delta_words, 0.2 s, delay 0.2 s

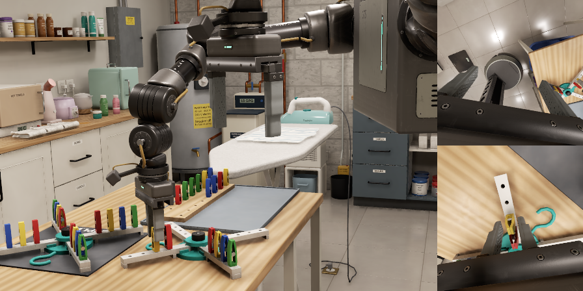R -150 406 1221, 0 100 0, -46 0 89, 28. L 33 114 812, 0 100 0, -58 0 81, 110. Base. Camera 469, -1 17 98, 100 3 0

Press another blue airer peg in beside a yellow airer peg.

R right 7 up 67 away 32 cw 5 open 3 L right 0 B500500500
